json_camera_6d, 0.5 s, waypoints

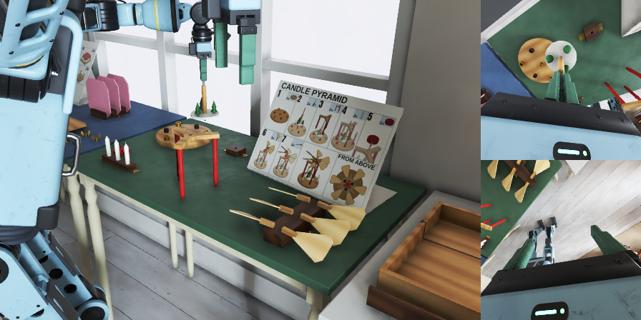R -12 -148 713, 0 91 41, 34 39 -86, 110. L -125 -285 1521, 0 91 41, 18 41 -90, 8. Base. Camera 613, 0 -91 -41
{"right": {"position": [-0.012, -0.148, 0.713], "rotation": [0.939, -0.139, 0.314, 0.343, 0.386, -0.856], "gripper": 0.110}, "left": {"position": [-0.125, -0.285, 1.521], "rotation": [0.984, -0.073, 0.161, 0.177, 0.407, -0.896], "gripper": 0.008}, "base": [0.000, 0.000, 0.000]}

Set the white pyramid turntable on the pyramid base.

{"right": {"position": [-0.012, -0.148, 0.714], "rotation": [0.939, -0.139, 0.314, 0.343, 0.385, -0.857], "gripper": 0.110}, "left": {"position": [-0.208, -0.285, 1.585], "rotation": [0.983, -0.077, 0.169, 0.186, 0.407, -0.895], "gripper": 0.000}, "base": [0.000, 0.000, 0.000]}
